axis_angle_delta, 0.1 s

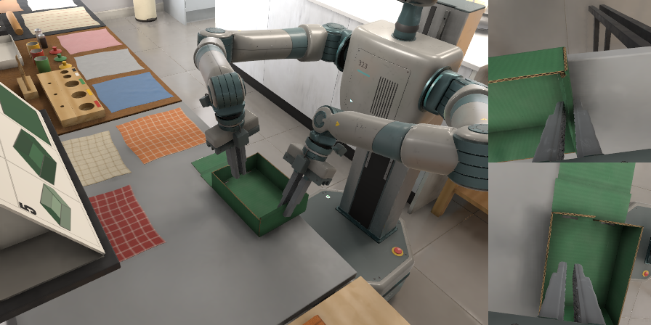R 614 -34 890, -17 0 -99, -99 1 17, 11. L 561 103 829, 44 0 -90, 0 100 0, 13. Base. Camera 1086 564 1549, -49 -60 -64, -80 61 4

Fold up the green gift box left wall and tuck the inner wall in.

right position: 0.7 4.7 -0.1; rotation: 0.32 0.95 -0.02 1.0; gripper: 0.8
left position: 0.1 0.0 -0.3; rotation: 0.97 0.26 0.03 0.2; gripper: 1.0
base: 0.0 0.0 0.0
